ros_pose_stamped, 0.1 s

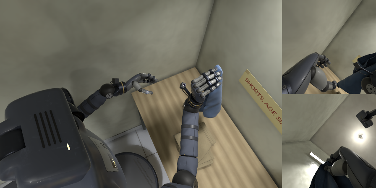R 595 5 1332, 72 -16 67, -65 19 74, 0, tips 16 38 126, 22 54 127, 3 50 127, -12 47 122, -28 49 109. L 455 208 1099, 59 -76 -29, -79 -61 0, 58, tips 15 -10 124, 21 -83 126, 4 -83 125, -12 -83 122, -28 -85 109. Base. Camera 204 -183 1916, 19 42 -89, 82 -56 -9
right_pose: {position: {x: 0.5948, y: 0.0047, z: 1.3315}, orientation: {x: 0.311, y: 0.259, z: 0.556, w: 0.726}}
right_gripper: {position: 0.0000}
right_thumb: {thumb_x: 0.0159, thumb_y: 0.0382, thumb_z: 0.1256}
right_index: {index_x: 0.0219, index_y: 0.0543, index_z: 0.1268}
right_middle: {middle_x: 0.0031, middle_y: 0.0496, middle_z: 0.1268}
right_ring: {ring_x: -0.0125, ring_y: 0.0474, ring_z: 0.1220}
right_little: {little_x: -0.0275, little_y: 0.0487, little_z: 0.1092}
left_pose: {position: {x: 0.4546, y: 0.2080, z: 1.0994}, orientation: {x: 0.722, y: -0.354, z: 0.534, w: 0.261}}
left_gripper: {position: 0.0581}
left_thumb: {thumb_x: 0.0151, thumb_y: -0.0101, thumb_z: 0.1239}
left_index: {index_x: 0.0210, index_y: -0.0833, index_z: 0.1255}
left_middle: {middle_x: 0.0036, middle_y: -0.0830, middle_z: 0.1253}
left_ring: {ring_x: -0.0125, ring_y: -0.0834, ring_z: 0.1216}
left_little: {little_x: -0.0278, little_y: -0.0853, little_z: 0.1092}
base: {forward: 0.0000, left: 0.0000, turn_left: 0.000}

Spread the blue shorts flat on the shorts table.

right_pose: {position: {x: 0.5933, y: 0.0030, z: 1.3319}, orientation: {x: 0.288, y: 0.312, z: 0.576, w: 0.699}}
right_thumb: {thumb_x: 0.0197, thumb_y: 0.0776, thumb_z: 0.1050}
right_index: {index_x: 0.0192, index_y: 0.0318, index_z: 0.1168}
right_middle: {middle_x: 0.0054, middle_y: 0.0369, middle_z: 0.1197}
right_little: {little_x: -0.0275, little_y: 0.0495, little_z: 0.1091}
left_pose: {position: {x: 0.4543, y: 0.2073, z: 1.0993}, orientation: {x: 0.722, y: -0.354, z: 0.534, w: 0.261}}
left_gripper: {position: 0.0583}
left_thumb: {thumb_x: 0.0151, thumb_y: -0.0095, thumb_z: 0.1239}
left_index: {index_x: 0.0216, index_y: -0.0841, index_z: 0.1251}
left_middle: {middle_x: 0.0037, middle_y: -0.0834, middle_z: 0.1249}
left_ring: {ring_x: -0.0126, ring_y: -0.0834, ring_z: 0.1214}
left_little: {little_x: -0.0277, little_y: -0.0854, little_z: 0.1092}
